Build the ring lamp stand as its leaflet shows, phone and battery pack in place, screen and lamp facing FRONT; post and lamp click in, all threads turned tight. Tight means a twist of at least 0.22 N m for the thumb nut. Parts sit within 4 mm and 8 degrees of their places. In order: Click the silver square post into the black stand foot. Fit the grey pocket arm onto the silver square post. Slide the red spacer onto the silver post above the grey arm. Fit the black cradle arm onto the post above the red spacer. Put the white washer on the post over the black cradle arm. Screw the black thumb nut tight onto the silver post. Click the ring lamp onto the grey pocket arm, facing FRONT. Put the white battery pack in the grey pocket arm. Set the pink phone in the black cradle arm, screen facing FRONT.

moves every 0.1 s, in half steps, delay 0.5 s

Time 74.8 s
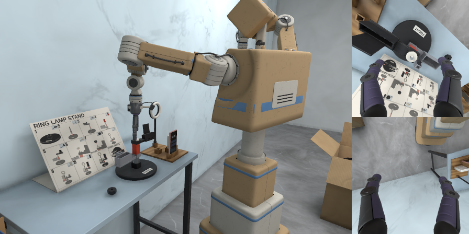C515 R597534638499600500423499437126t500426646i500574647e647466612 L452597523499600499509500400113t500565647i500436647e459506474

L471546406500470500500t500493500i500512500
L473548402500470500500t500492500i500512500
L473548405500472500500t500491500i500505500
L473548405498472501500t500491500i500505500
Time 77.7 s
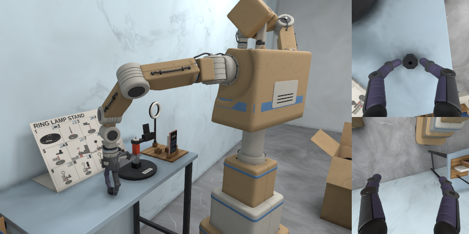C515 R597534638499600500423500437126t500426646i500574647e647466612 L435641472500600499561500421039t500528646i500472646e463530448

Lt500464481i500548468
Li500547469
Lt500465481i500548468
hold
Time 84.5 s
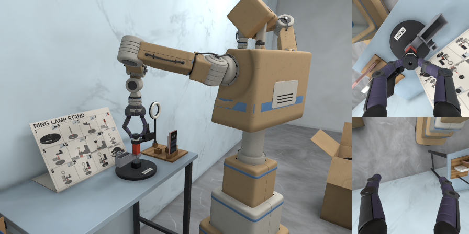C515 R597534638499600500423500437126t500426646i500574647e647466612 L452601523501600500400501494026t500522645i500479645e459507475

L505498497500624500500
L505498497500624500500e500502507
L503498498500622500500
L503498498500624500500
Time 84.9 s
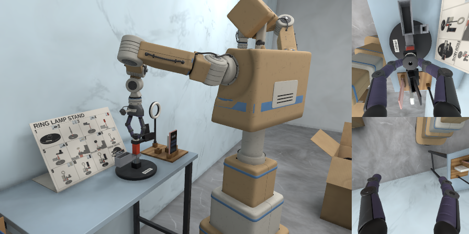C515 R597534638499600500423500437126t500426646i500574647e647466612 L452601523501600500431500573026t500522645i500479645e459507475

L503498498500624500500e498506501
L503498498500622500500
L503498498500620500500
L503498498500600500500
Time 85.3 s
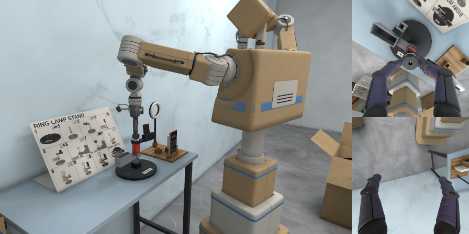C515 R597534638499600500423500437126t500426646i500574647e647466612 L452601523500600500511500599026t500522645i500479645e459506476

L503498498500574500500
L503498498500542500500
hold
hold
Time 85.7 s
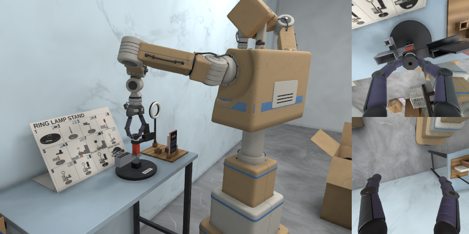C515 R597534638499600500423499437126t500426646i500574647e647466612 L452601523500600500583500555026t500522645i500479645e459507476

hold
L503496498t500482493i500528488
L503494498t500500499i500501500
L503494498502498499500t500502500i500498500
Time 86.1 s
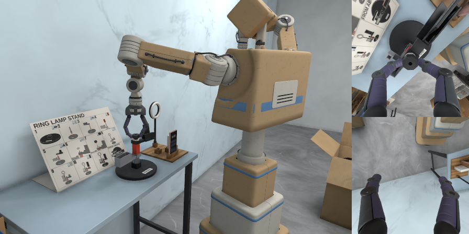C515 R597534638499600500423499437126t500426646i500574647e647466612 L452601523499600500599501514026t500521644i500479645e459506476

L503494498502492499500t500504500i500497500
L503496498500462500500t500503500i500497500
L502498499500430500500t500503500
L500498500500400500500t500501500
L502498499500384500500e498508501
L502496499500378500500i500499500
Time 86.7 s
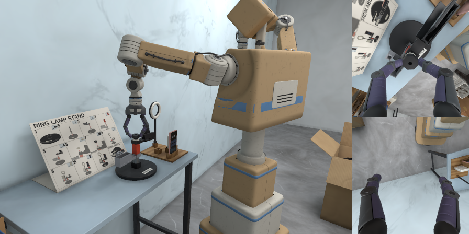C515 R597534638499600500423500437126t500426646i500574647e647466612 L452601523500600500599500515031t500524645i500476646e459506475

L503496501500374500500t500502501i500498500
L503498501500372500500
L502498499500374500500t500502501i500498500e498508501
L503498498500374500500
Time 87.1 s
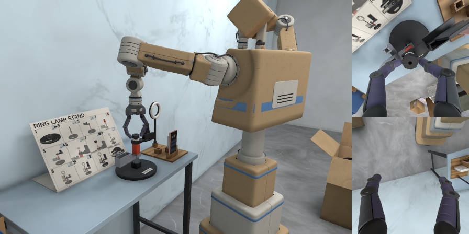C515 R597534638499600500423499437126t500426646i500574647e647466612 L452600523500600500578500562036t500527645i500474646e458508475

L503496498500374500500t500501500
L502496499500374500500
L502498499500376500500e500502507
L502498499500376500500e501492509
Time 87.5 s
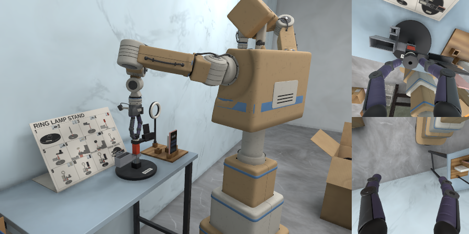C515 R597534638499600500423499437126t500426646i500574647e647466612 L452601523500600500501500600040t500528645i500472646e458510474

L503496501500374500500
L502496499500376500500
L503498498499374498500e500502507
L503498498499374498500e501490509
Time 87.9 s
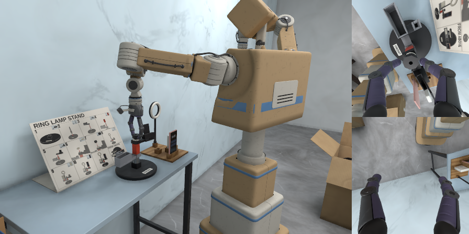C515 R597534638499600500423499437126t500426646i500574647e647466612 L452600523500600501424500565042t500529646i500471646e458512473

L503496501500372500500
L502496499500376500500
L503498498500376500500e499504503
L502498499500374500500e501494504
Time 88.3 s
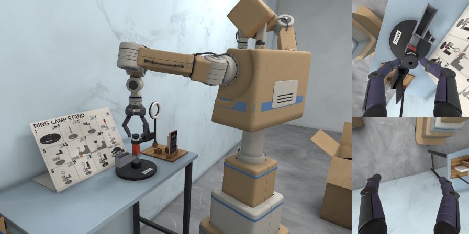C515 R597534638499600500423499437126t500426646i500574647e647466612 L452600523500600500402500482042t500529646i500471646e458512474

L502496499500376500500
L502496499500374500500
L503498498500378500500t500497500i500503500e499500503
L502498499500390500500t500492498i500513497
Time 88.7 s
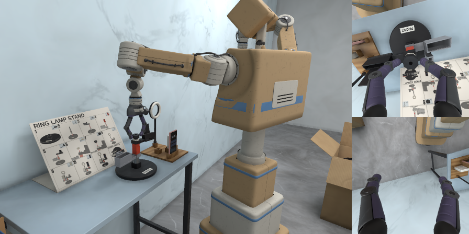C515 R597534638499600500423499437126t500426646i500574647e647466612 L452600523500600500452500412042t500529646i500471646e458511474

L502496499500408500500t500496500i500504500
L502496499500444500500t500497501i500503501
L503498498500476500500t500495499i500509498
Lt500480493i500530488
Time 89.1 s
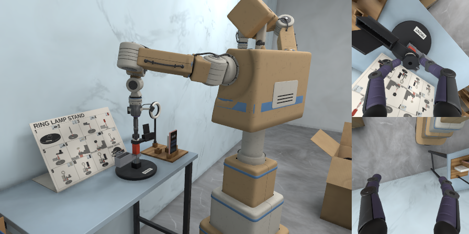C515 R597534638499600500423499437126t500426646i500574647e647466612 L452600523500600500537500407042t500529646i500471646e458512474

Lt500469484i500545473
Lt500467482i500547469
L503496498500504500500t500465481i500549468
L503496498500524500500t500466482
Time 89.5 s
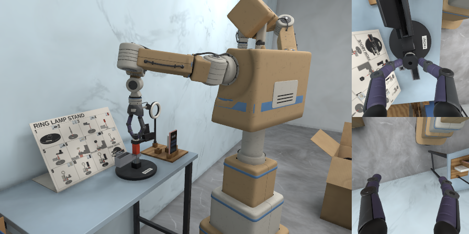C515 R597534638499600500423500437126t500426646i500574647e647466612 L452600523500600500580500440032t500524646i500476646e458512474

L502496499500550500500
L502496499500582500500e501490504
L502496499500604500500
L503496498500618500500
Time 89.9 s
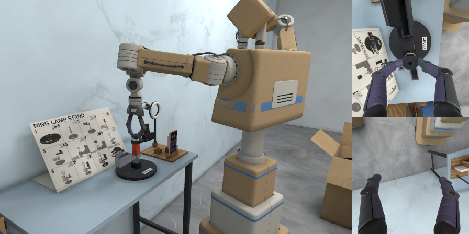C515 R597534638499600500423500437126t500426646i500574647e647466612 L452601523500600500580500439026t500521644i500478645e458512474

L503496501500622500500e501488509
L503496501500620500500
L503496498501622502500
L504496499501622502500e503488508
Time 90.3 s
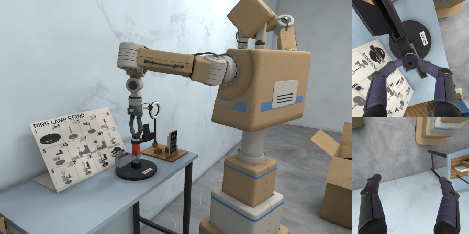C515 R597534638499600500423499437126t500426646i500574647e647466612 L452601523500600500540500408026t500521644i500478645e458511474

L504496499500620500500
L504496499498620501500
L503496498500620500500
L503496498500620500500
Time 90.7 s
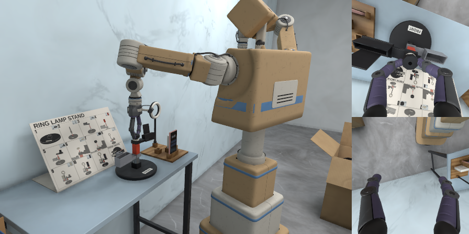C515 R597534638499600500423500437126t500426646i500574647e647466612 L452601523500600500457500410026t500521644i500479645e458509474

L503496498500622500500
L504496499501624502500
L504496499501622502500e500502507
L503496498500620500500
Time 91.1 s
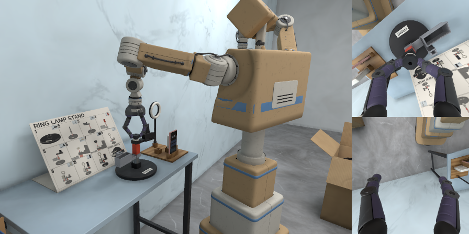C515 R597534638499600500423500437126t500426646i500574647e647466612 L452601523500600500404500472026t500521645i500479645e459507475

L503496498500620500500
L503496498501620502500
L503496498501622502500e498510501
L503496498501622502500
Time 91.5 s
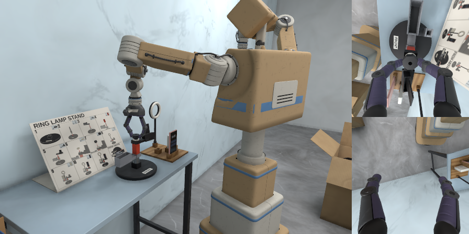C515 R597534638499600500423500437126t500426646i500574647e647466612 L452601523500600501416500555026t500521645i500479645e459507475

L503496498500622500500
L503496498500620500500
L503496498500622500500e500500507
L503496498501622502500
